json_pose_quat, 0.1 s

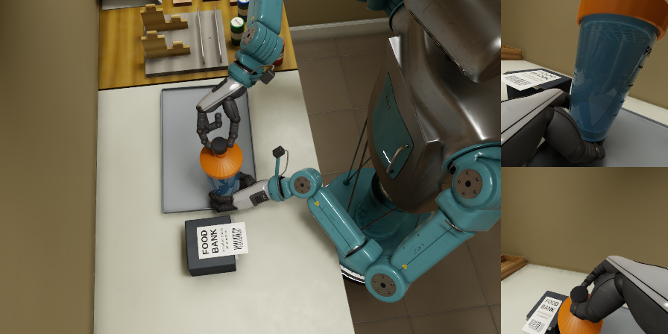R 557 30 257, 4 69 -73, 100 -5 0, 17, tips 15 24 124, 15 69 125, 6 44 63. L 556 33 30, 53 -62 -57, -78 -63 -3, 66, tips 16 -7 124, 21 -87 125, 5 -89 125. Base. Camera 563 512 1119, -7 -43 -90, -99 15 0
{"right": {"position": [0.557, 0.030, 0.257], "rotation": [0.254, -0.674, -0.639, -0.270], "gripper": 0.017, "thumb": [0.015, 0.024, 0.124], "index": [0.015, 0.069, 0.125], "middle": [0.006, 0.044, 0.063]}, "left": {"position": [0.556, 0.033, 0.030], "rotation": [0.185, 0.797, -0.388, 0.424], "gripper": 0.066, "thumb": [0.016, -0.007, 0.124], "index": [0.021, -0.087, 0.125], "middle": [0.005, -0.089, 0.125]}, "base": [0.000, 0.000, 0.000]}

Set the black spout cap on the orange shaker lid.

{"right": {"position": [0.557, 0.032, 0.252], "gripper": 0.002, "thumb": [0.016, 0.037, 0.121], "index": [0.017, 0.056, 0.122], "middle": [0.006, 0.045, 0.063]}, "left": {"position": [0.556, 0.033, 0.028], "rotation": [0.188, 0.798, -0.386, 0.423], "gripper": 0.051, "thumb": [0.020, -0.051, 0.114], "index": [0.020, -0.058, 0.121], "middle": [0.005, -0.074, 0.122]}}
